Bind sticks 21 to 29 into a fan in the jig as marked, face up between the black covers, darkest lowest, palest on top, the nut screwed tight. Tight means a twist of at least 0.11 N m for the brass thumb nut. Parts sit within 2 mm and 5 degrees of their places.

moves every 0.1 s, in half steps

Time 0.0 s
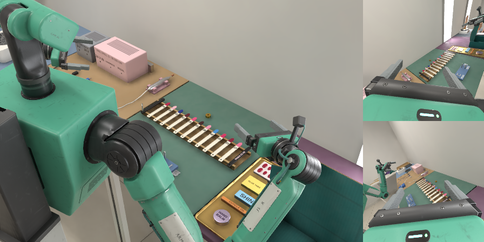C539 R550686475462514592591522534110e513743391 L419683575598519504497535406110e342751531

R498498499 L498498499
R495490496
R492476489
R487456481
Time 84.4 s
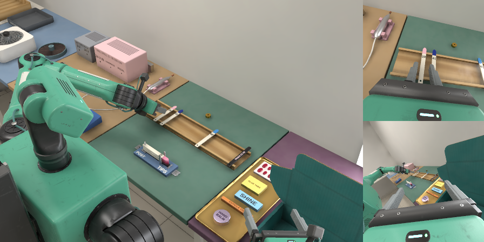C539 R550696405486514598597522510110e513767334 L477745570552568551570500428030e362695574

L497530496
L496526498
L496518498500500500479
L498508499
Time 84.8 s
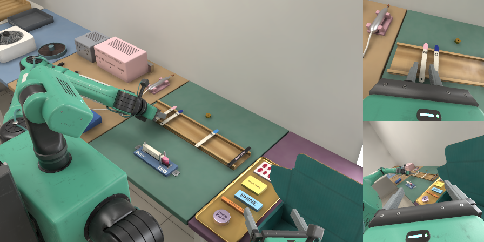C539 R550695405486514598597522510110e513767334 L477751569552568551570500428024e363697574

L498502499
hold
hold
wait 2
L498492499e502490501
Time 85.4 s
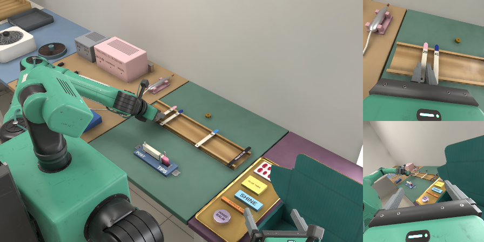C539 R550696405486514598597522510110e513767334 L477751569552568551570500428013e363698575

L499482497500504500500
L501462489500516500500
L499448479500530500500
L499442469500546500500
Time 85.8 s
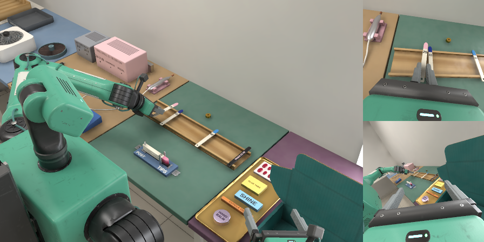C539 R550696405486514598597522510110e512767334 L477742566559569542557500418013e359694574

L498448462500556500500
L495464454499560497500e446478483
L494480446499562497500
L493492439500562500500
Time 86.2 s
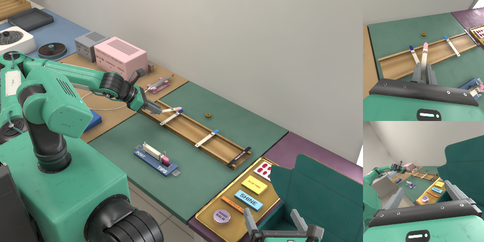C539 R550695405486513598597522510110e513768334 L477736555572568511516500401013e347690570

L492496432500562500500
L490498424500562500500
L485500420500562500500
L482500412500562500500
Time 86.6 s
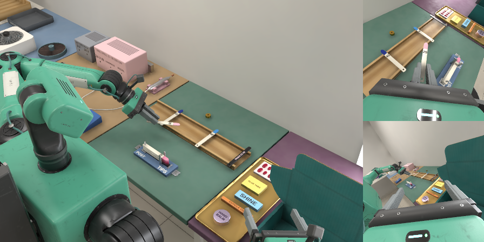C539 R550695405486514598597522510110e513767334 L474736539570568478470499404013e345690570

L480500406500562500500
L478504406500560500500e529504509
L479508410500554500500
L483512432499540502500
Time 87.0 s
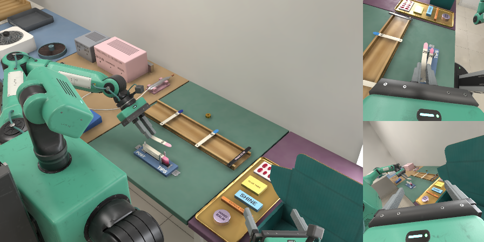C539 R550696405486514598597522510110e513768334 L470737520555568452434499424013e350691571

L489516457499526502500
L494514480500512500500
L497508492
L496502498
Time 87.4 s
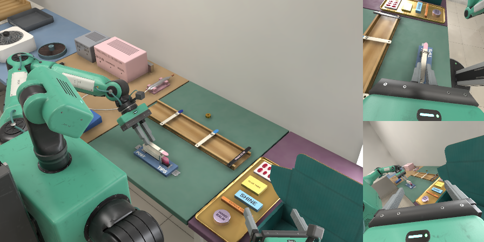C539 R550695405486514598597522510110e513768334 L469740516550568447429499430013e353693572

hold
hold
hold
L500502500
L500504500
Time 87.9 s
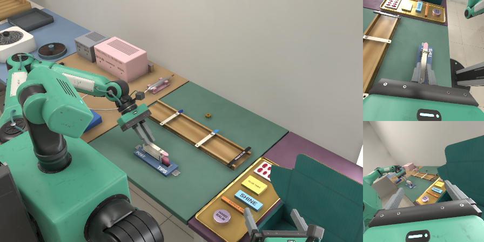C539 R550695405486514598597522510110e513768334 L470740516550568447429499430013e353693572

L498508499
L498512499
L498510499
hold
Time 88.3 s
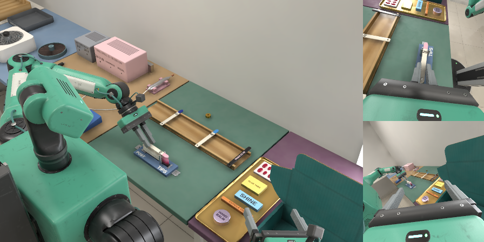C539 R550695405486514598597522510110e513768334 L470742516551568447429499430013e353694572

hold
hold
L498502499
L498506499
L498510499
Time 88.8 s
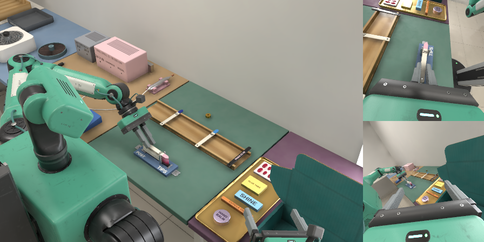C539 R550695405486514598597522510110e513768334 L469743516551568447429499430013e353694572

L498510499
L498506499
L498502499500500500517
hold
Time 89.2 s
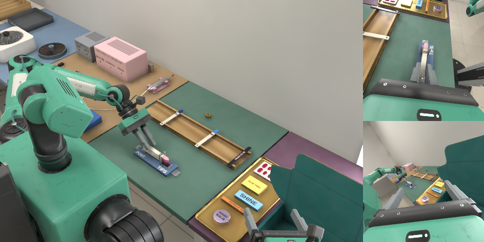C539 R550695405486514598597522510110e513768334 L469745516550568447429499430028e353695572

hold
hold
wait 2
L498490499
L500480500500498500500
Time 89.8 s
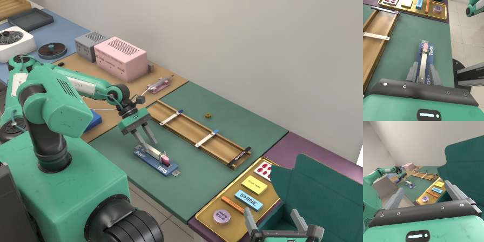C539 R550695405486514598597522510110e513768334 L470744516551568447429499430030e353695572

L507468499500488500500
L519460498499476497500
L533468496499462497500e519466502
L540480495500452500500
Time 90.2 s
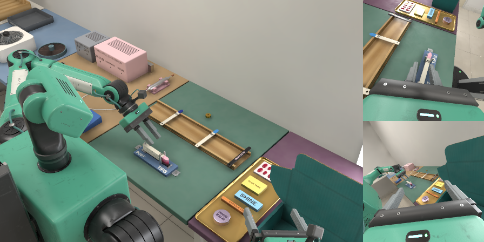C539 R550695405486514598597522510110e513767334 L475737516561568460446499416030e355690573

L547488494501450498500e549480510
L554496493499450497500
L562498492497448496500
L575496491499442497500
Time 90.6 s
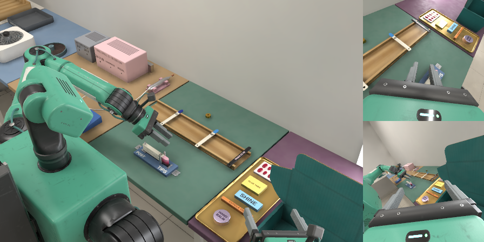C539 R550695405486514598597522510110e513767334 L488736514572567485481499402030e369688575

L586496486499438497500
L596496484500438496500e672518487
L599496483500440496500e677510469
L598498480502444496500
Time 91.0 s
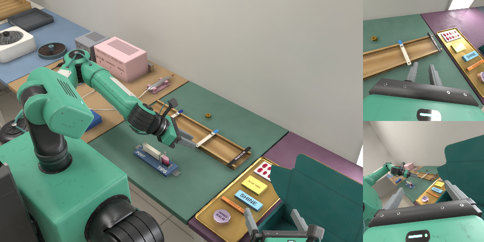C539 R550696405486514598597522510110e513768334 L509736510573566519525500403030e405692573

L596502479501448498500
L594510478501452498500
L590520479501456498500
L585528479501460498500e613518421
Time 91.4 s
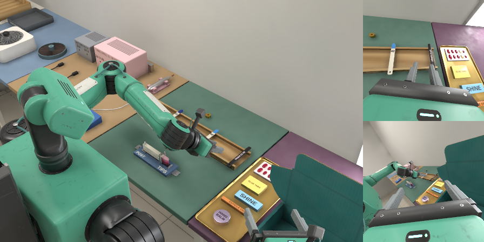C539 R550696405486514598597522510110e514768334 L530739506563564543556500417030e436696558

L577528481500464500500
L557522487502474501500
L534514494502484501500
L513506500500492500500
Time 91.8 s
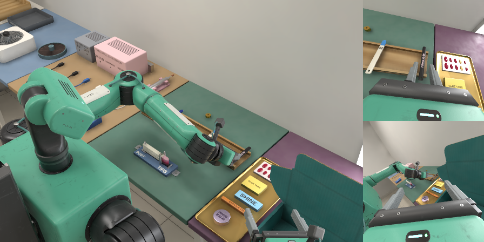C539 R550696405486514598597522510110e513768334 L542743503555564554570500428030e452698545

hold
hold
hold
L497504501
L499512502
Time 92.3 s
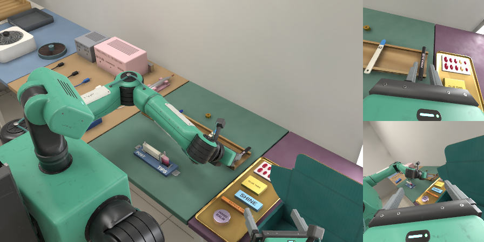C539 R550696405486513598597522510110e513768334 L542744503555564554570500429030e452699545

L500522504
L500528504
L500524504
L501516503501500498479
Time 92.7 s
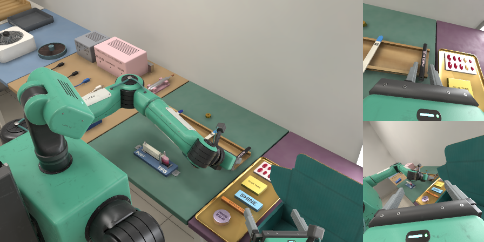C539 R550696405486514598597522510110e513768334 L542749504555564554570500428030e452702545

L499508502
L497504501
hold
hold
L497500501500500500496
L497500501500500500504
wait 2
